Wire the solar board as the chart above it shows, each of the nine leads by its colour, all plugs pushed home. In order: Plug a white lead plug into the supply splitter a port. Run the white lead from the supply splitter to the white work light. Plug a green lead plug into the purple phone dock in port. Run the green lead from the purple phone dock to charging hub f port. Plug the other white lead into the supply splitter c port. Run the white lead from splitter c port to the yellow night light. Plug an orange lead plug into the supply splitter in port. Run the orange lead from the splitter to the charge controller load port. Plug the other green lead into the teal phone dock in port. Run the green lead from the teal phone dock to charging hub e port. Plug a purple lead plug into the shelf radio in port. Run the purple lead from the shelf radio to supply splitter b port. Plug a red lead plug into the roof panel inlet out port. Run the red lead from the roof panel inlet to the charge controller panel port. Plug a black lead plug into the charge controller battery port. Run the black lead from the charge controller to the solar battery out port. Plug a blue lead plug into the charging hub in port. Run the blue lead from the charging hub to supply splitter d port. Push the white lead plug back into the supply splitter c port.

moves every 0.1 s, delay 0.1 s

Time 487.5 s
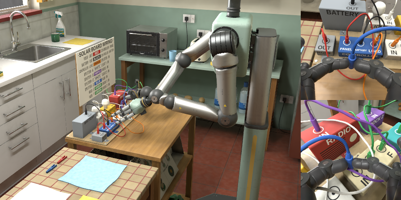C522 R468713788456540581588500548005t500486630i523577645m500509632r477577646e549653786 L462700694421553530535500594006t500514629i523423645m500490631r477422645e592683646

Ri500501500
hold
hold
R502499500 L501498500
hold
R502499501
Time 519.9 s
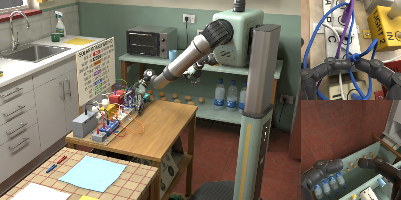C522 R563705837472582550417453530020t500480629i523601630m500518631r477603629e647654866 L465723775446568450418474552004t500515632i523422645m500494629r477422645e530659740

Lt500486490m500517489
L501499498t500488492i500501500m500516490
Lt500486491m500518488
hold
Lt500487492m500516490r500501500
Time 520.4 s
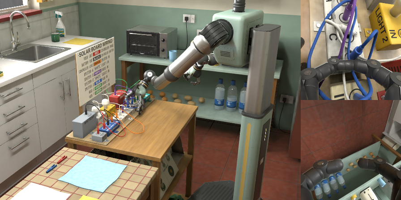C522 R563705838472582550417453530020t500480629i523601630m500518631r477603629e647654866 L466724775447568450418474552000t500510629i523423645m500498628r477422645e531659740

Lt500491494i500501501m500511493r500502501
Lt500492496m500509496
Lt500491494m500511494
Lt500489493i500499500m500513492r500499500
Lt500488492m500515490
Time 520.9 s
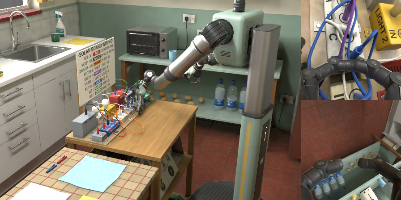C522 R563705838472582550417453530020t500480629i523601630m500518631r477603629e647654866 L466724775447568450418474552000t500510629i523424646m500498628r477424646e531659740

Lt500487491m500517488
Lt500485489m500519486
hold
hold
Lt500486490
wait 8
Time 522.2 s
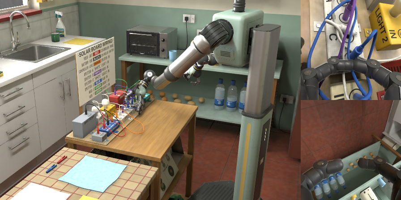C522 R563705838472582550417453530020t500480629i523601630m500518631r477603629e647654866 L465724775447568450418474552000t500510629i523422645m500498628r477423645e531659740

hold
hold
hold
hold
hold
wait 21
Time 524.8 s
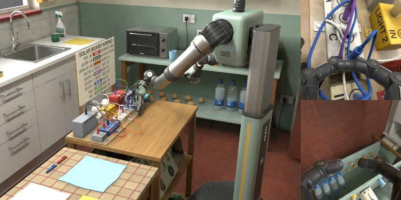C522 R563705838472582550417453530020t500480629i523601630m500518631r477603629e647654866 L465724775447568450418474552000t500509629i523422645m500498628r477423645e531659740

hold
hold
hold
hold
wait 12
L501498499t500487491i500498499m500518488r500498499
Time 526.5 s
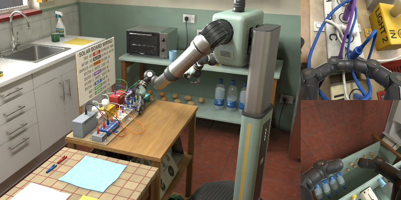C522 R563705838472582550417453530020t500480629i523601630m500518631r477603629e647654866 L465724775447568450418474552000t500509629i523422645m500498628r477423645e531659740

L501496499t500494495i500489494m500507494r500489494
L501494498496503499500t500503499i500486492m500494500r500483490
L501492498492506499500t500507501i500482489m500487502r500482489
L500491498491507498500t500507501i500484489m500486503r500484489
L500491499491508498500i500489491m500491503r500490492e491495496
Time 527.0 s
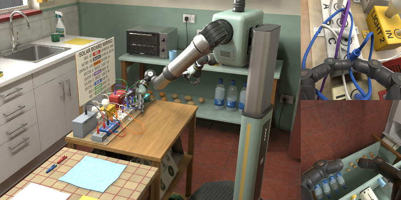C522 R563705837472582550417453530020t500480629i523601630m500518631r477603629e647654866 L466722775445565448421480558005t500513629i523406636m500491629r477406636e529658740

L499493498490509498500t500503500i500494495r500494495e490496492
L497495495489509498500e494498494
L497496496488509498500i500496497r500497497e497499497
L497496496489508498500i500498498r500498498e498499498
L499497497494505498500
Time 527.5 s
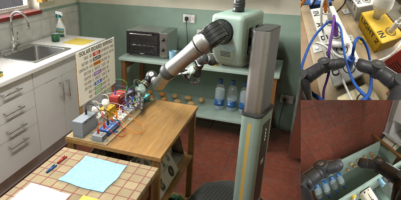C522 R563705837472582550417453530020t500480629i523601630m500518631r477603629e647654866 L464719774438556445432497573015t500517629i523398630m500485631r477399630e525656738

Lr500497498
Li500498498
Lr500498498
L500499499
L498499496
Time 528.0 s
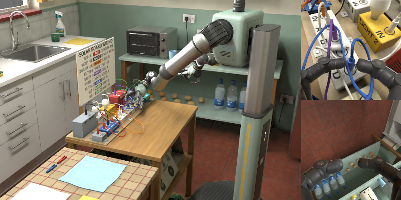C522 R563705837472582550417453530020t500480629i523601630m500518631r477603629e647654866 L463719774437555445434500575015t500517629i523399631m500485631r477397629e524656737

L497499494
L498499495
hold
hold
Lt500496500i500498498m500504500
Lt500495500m500505500
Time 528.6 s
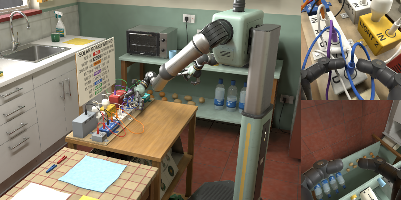C522 R563705837472582550417453530020t500480629i523601630m500518631r477603629e647654866 L462719773437555445434500575015t500517629i523399631m500485631r477397629e524656736

Lt500495500m500505500
Lt500496500m500506500
Lt500501500m500503500
Lt500498498i500498498m500505497r500502502
Lt500495496i500501501m500510494r500506505
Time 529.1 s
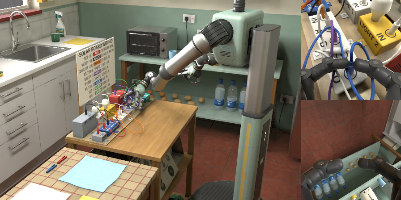C522 R563705837472582550417453530020t500480629i523601630m500518631r477603629e647654866 L462719773437555445434500575006t500513630i523400632m500490632r477397629e524656736

Lt500493496i500505504m500511493
L502499499t500494497i500506505m500510495r500506505
L504500501i500506505r500506505
L504502501t500495498i500506504m500507496r500506505
L504505500t500494497m500509495r500507505
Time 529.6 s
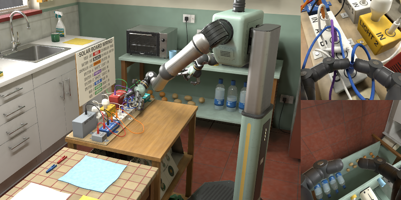C522 R563705837472582550417453530020t500480629i523601630m500518631r477603629e647654866 L463719773437555445434500575004t500513629i523406637m500491631r477405635e524656736

L503506499i500504503m500510494r500506504
L503505499t500493496i500506503m500512493
Lt500492495i500505503m500513492r500504502
Lt500491495i500502501m500514491r500504502
Lt500490495i500504502m500515491r500505503
